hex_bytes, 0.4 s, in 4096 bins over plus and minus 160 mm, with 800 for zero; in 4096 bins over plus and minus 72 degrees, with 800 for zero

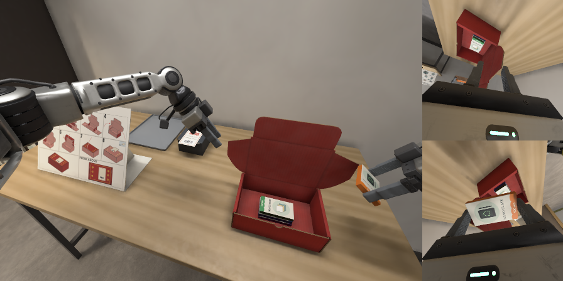R 385 340 289, -46 86 23, -62 -13 -77, 98. L 16 314 439, 60 80 -7, 2 7 100, 40. Base. Camera 545, 0 59 81, 100 0 0

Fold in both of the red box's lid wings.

7754F778775D75061626C7369378588B87A894BA1F800800800
